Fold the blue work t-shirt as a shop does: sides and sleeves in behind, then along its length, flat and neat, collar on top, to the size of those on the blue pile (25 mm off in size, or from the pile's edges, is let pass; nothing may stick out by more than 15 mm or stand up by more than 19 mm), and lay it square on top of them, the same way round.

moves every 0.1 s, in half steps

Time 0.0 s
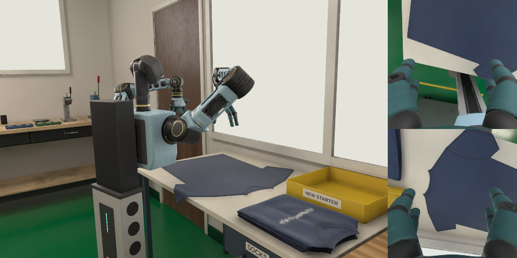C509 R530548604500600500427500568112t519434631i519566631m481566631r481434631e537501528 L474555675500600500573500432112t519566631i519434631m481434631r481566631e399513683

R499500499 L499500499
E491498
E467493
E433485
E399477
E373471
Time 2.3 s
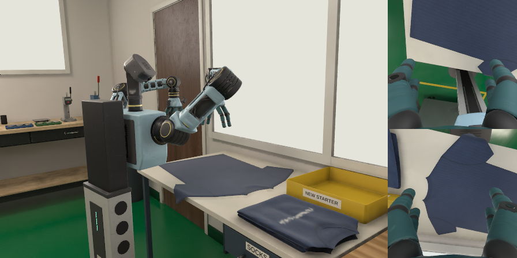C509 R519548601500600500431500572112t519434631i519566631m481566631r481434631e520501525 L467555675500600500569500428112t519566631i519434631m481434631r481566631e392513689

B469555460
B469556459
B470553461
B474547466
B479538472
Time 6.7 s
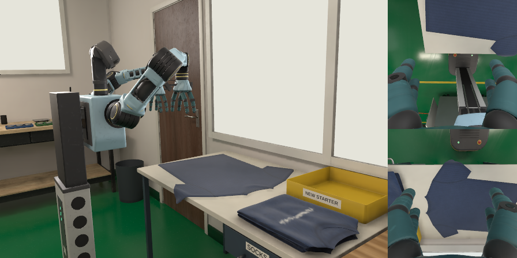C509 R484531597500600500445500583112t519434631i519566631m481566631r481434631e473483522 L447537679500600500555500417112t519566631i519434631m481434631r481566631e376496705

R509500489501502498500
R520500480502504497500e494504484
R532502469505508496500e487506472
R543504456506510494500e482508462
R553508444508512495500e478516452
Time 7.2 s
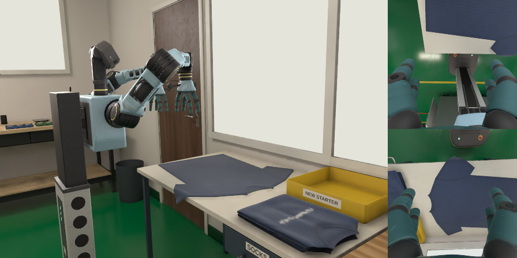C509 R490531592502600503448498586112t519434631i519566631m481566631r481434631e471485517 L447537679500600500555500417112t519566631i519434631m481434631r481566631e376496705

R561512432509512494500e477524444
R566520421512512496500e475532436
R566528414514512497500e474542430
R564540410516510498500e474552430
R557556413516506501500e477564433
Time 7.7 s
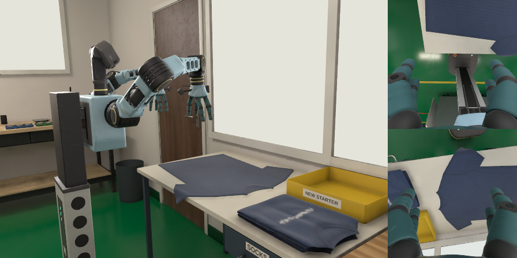C509 R504536576504599513455490589112t519434631i519566631m481566631r481434631e466492504 L447537679500600500555500417112t519566631i519434631m481434631r481566631e376496705

R549570422518500502500e482574436
R539586437519494503500e490584443
R526600457518486505500e499594454
R514612483518478505500e511598469
R500620512518468505500e523602484
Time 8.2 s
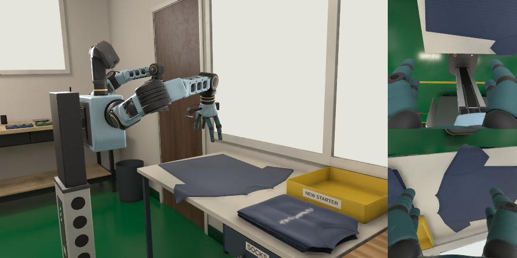C509 R511555567498596527450476583112t519434631i519566631m481566631r481434631e464510493 L447537679500600500555500417112t519566631i519434631m481434631r481566631e376496705

R484622540518458505500e532604495
R469618566516448501500e546600511
R456610589516440498500
R446602601512434493500e563584543
R437592607508428491500e564562556 Le500498500
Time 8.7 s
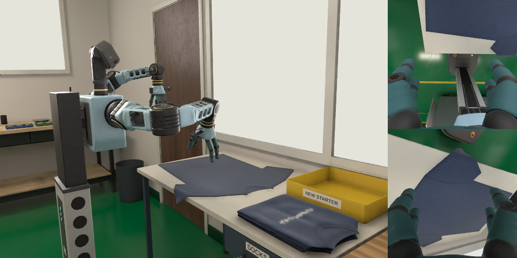C509 R504578581485593534423468555112t519434631i519566631m481566631r481434631e473529495 L447537679500600500555500417112t519566631i519434631m481434631r481566631e376496705

R430582603504424486500e567542565
R429572594500422481500e565520569
R430566581497422479500e563502575
R435560563494426477500e556490575
R444554545490428475500e549480571
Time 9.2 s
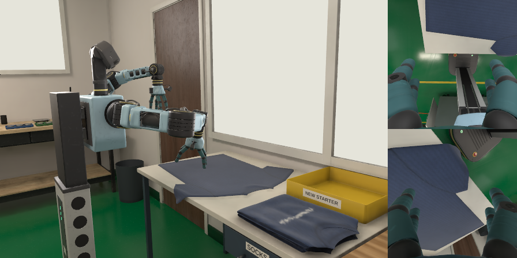C509 R491593598481595524403479508112t519434631i519566631m481566631r481434631e485534509 L447537679500600500555500417112t519566631i519434631m481434631r481566631e376496705

R456550526487434472500e543470566
R469546511486438474500e534462561 Le503500499
R479540499483446475500e527458554
R490534489484452477500e520458549
R498528484484460480500e516456541
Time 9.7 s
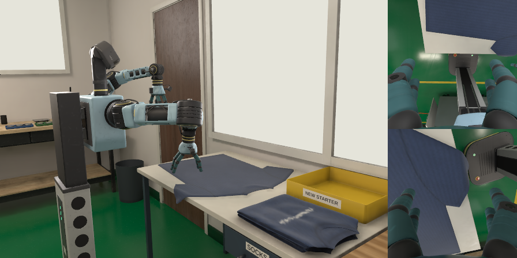C509 R486602600492599508405495469112t519434631i519566631m481566631r481434631e492527521 L447537679500600500555500417112t519566631i519434631m481434631r481566631e376496705

R502520482486466481500e511460531
R505514482488474485500e507468526
R505510484490482489500e505476522
R504506491493490493500
hold
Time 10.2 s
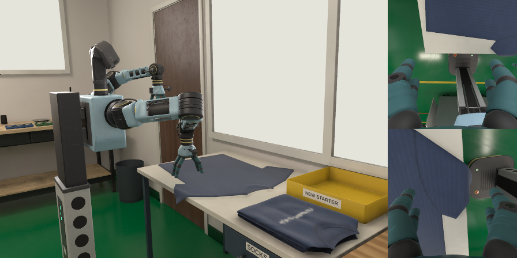C509 R487605597500600500411500455112t519434631i519566631m481566631r481434631e493521525 L447537679500600500555500417112t519566631i519434631m481434631r481566631e376495705

R499500497
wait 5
R497498498
hold
hold
hold
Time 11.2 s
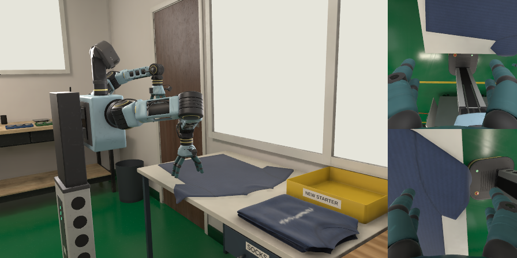C509 R487605596500600500411500455112t519434631i519566631m481566631r481434631e493521526 L447537679500600500555500417112t519566631i519434631m481434631r481566631e376495705

Rt500501500i500499500m500499500r500501500 L497502501t500499500i500501500m500501500r500499500
R497500501t500512500i500488500m500488500r500512500 L498514506500492500500t500488500i500512500m500512500r500488500
R497502501 L498528513500484500500
R497504501t500511500i500489500m500489500r500511500 L497540519500476500500t500489500i500511500m500511500r500489500
R498504499t500511499i500490499m500490499r500510499 L495550526500472500500t500489500i500511500m500511500r500489500
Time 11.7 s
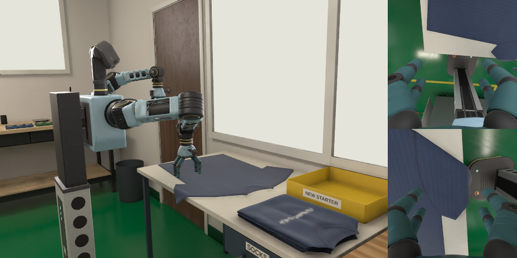C509 R487605596500600500411500455091t519447631i519554632m481554632r481446632e494521526 L447542682500600500562500422091t519553631i519446631m481446631r481554631e375497706

R498506499t500511500i500489500m500489500r500511500 L496558528500468500500t500489500i500511500m500511500r500489500
R498506499t500511500i500489500m500489500r500511500 L496564531500464500500t500489500i500511500m500511500r500489500
R498506499t500512500i500488500m500488500r500511500 L499568535501460498500t500489500i500511500m500511500r500489500
R498506499t500512500i500489500m500489500r500511500 L498574537500458500500t500489500i500511500m500511500r500489500
R498506499t500512500i500489500m500489500r500511500 L496576538501456498500t500489500i500511500m500511500r500489500
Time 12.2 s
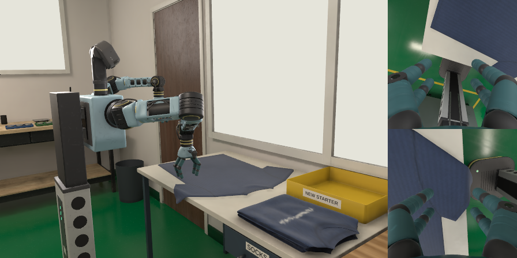C509 R487606596500600500411500455056t519465631i519538631m481538631r481462631e494521526 L447555688499600500580500441058t519536631i519462632m481462632r481538632e373502709

R498506499t500505500i500489500m500489500r500511500 L497580541500454500500t500494500i500511500m500511500r500489500
R498508499500498500500t500505500i500495500m500495500r500505500 L497582541501454498500t500495500i500505500m500505500r500495500e493524510
R498508499i500495500m500495500r500505500 L497586541500452500500t500496500i500505500m500505500r500495500
R498508499t500506499i500493499m500493499r500507499 L496586543503452499500t500495499i500505499m500505499r500495499
R498508499t500501500i500497500m500497500r500503500 L496588543503450499500t500491498i500514497m500514497r500486497
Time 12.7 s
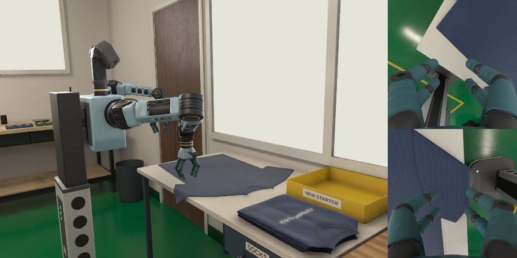C509 R487608596500600500411500454038t519473631i519528631m481528631r481472631e494522527 L447572697499600500595501470040t519527631i519471631m481471631r481529631e372507711

R498508499 L498586544501450498500t500499500i500502500m500502500r500498500
R498508499i500501500m500501500r500499500 L498588544501450498500t500502500
R498508499e501516498 L497586541501452498500t500504501i500495501m500495501r500505501
R498508499e501520496 L497584541501452498500e511524505
R498508499 L498580539501454498500
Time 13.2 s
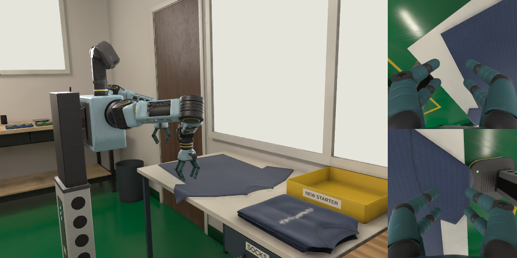C509 R487610596500600500411500454040t519472631i519528631m481528631r481472631e494524527 L446590706500600500600500504039t519528631i519472631m481472631r481528631e373514713

R498506499 L498578539501456498500e516534505
R498506499 L498574537500458500500e510542507
R498506499 L497570534500460500500
R498506499 L495566533501462498500
R498506499 L497560529501466498500
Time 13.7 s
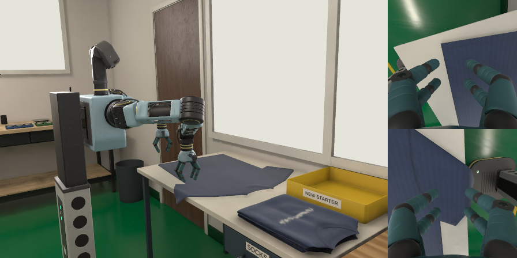C509 R487611596500600500411500454040t519472631i519528631m481528631r481472631e494525527 L446605713500600499595501532040t519528631i519472631m481472631r481528631e375521714

L497552527503470499500
R498504499 L497544522503474499500
L497530515501482498500
hold
hold
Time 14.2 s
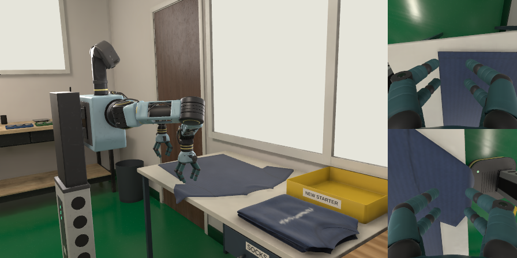C509 R487612597500600500411500454040t519472631i519528631m481528631r481472631e494525527 L446612717500600500589500545040t519528631i519472631m481472631r481528631e376524714

L498500499
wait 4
L498498496
hold
hold
L498498499
hold
hold
R498502499 L498500499
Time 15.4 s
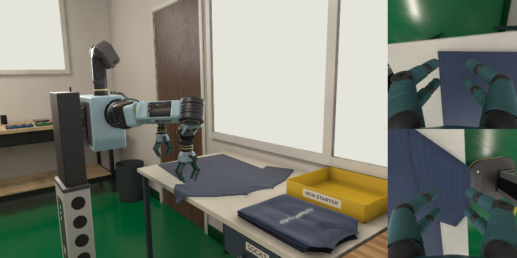C509 R487612597500600500411500454040t519472631i519528631m481528631r481472631e494525527 L446612717500600500589500545040t519528631i519472631m481472631r481528631e376524714

R499506497 L499506497
R499512497 L499510497
R501514498 L499514497
R500514500 L498514496
R500514500 L498514496
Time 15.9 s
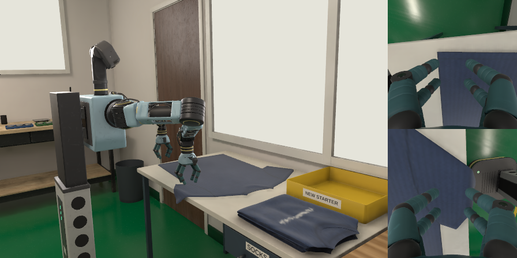C509 R487615596500600500411500454040t519472631i519528631m481528631r481472631e495526528 L446615717500600500589500545040t519528631i519472631m481472631r481528631e377525714

R498514499 L498514496
R498514499 L499514497
R498514499 L499514497
R500514500 L499514497502500501500
R501516498 L498512496
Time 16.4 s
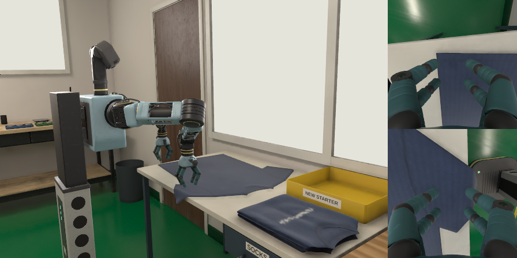C509 R488618597500600500411500454040t519472631i519528631m481528631r481472631e495528529 L446618716500600500589500545040t519528631i519472631m481472631r481528631e378526714

R499516497 L498512496
R499514497 L498514496
R498514499 L499514497
R500514500 L499514497
R500514500 L501514496
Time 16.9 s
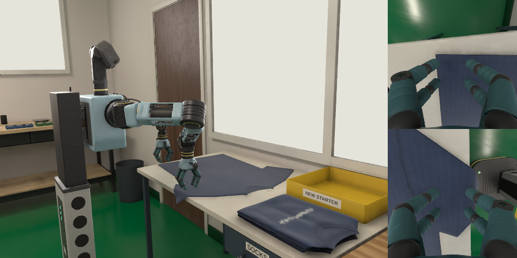C509 R488621597500600500411500454040t519472631i519528631m481528631r481472631e495529530 L446621716500600500589500545040t519528631i519472631m481472631r481528631e379528714

R500514500 L501514496500500500500
R498514499 L499514497
R498514499502502501500 L498514496
R498512499 L497512498
R498510499 L497510498
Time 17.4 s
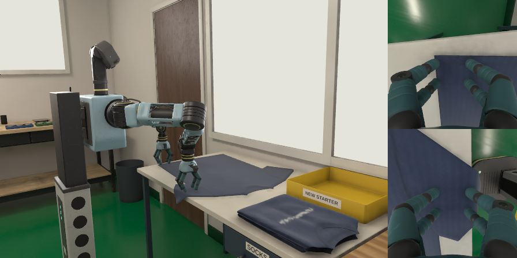C509 R488624597499600500411500455040t519472631i519528631m481528631r481472631e495530530 L446624715499600500589500545040t519528631i519472631m481472631r481528631e381529713

R499510497 L498508499
R499510497 L498508499
R498508499 L498508499
R498508499 L498508499
R498508499 L499508497
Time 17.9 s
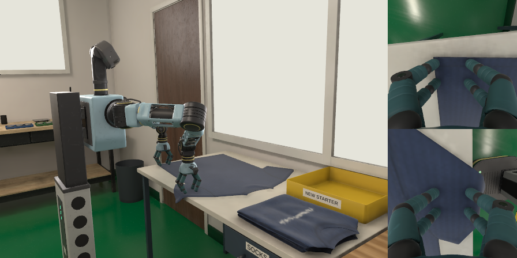C509 R488626597499600500411500455040t519472631i519528631m481528631r481472631e496531531 L446626715499600500589500545040t519528631i519472631m481472631r481528631e381530713

R498508499 L499508497
R498508499 L499508497
R498498499 L498498499
hold
hold
